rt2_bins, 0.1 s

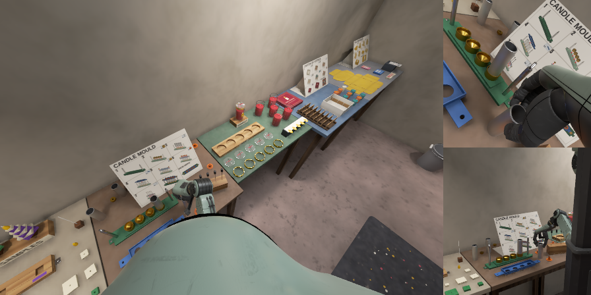R 450 123 103, 0 0 -100, 64 77 0, 30, tips 20 31 148, 31 81 150, 8 81 150, -13 48 76. Base. Camera 105 -13 923, 62 -11 -78, -17 -99 0

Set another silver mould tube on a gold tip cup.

0 128 128 135 128 128 128 222 128 128 128 128 128 128 128 128 128 128 128 128 128 128 128
